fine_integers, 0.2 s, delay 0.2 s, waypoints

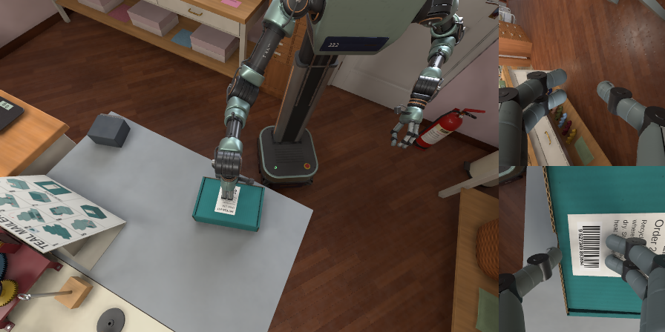R 522 -457 103, -8 1 -100, 97 -24 -8, 44, tips 0 -29 146, 12 32 147, -12 32 147. L 396 237 168, 73 -34 -60, -64 0 -77, 30, tips 0 24 145, 12 -23 147, -12 -23 147. Base. Camera 829 -462 914, -43 9 -90, 8 99 7
52241,-45690,10345,-24252,-19021,775,4394,0,-2921,14571,1152,3189,14725,-1152,3178,14733,39619,23658,16756,-16278,19192,-11540,3043,0,2430,14541,1152,-2312,14684,-1152,-2335,14667,0,0,0

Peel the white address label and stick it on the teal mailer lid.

51764,-45682,9896,-24265,-18998,692,3807,0,-2837,14552,1152,2730,14707,-1151,2790,14696,39609,23652,16762,-16348,19153,-11544,3035,0,2514,14549,1151,-2299,14689,-1152,-2402,14677,-15,-26,0
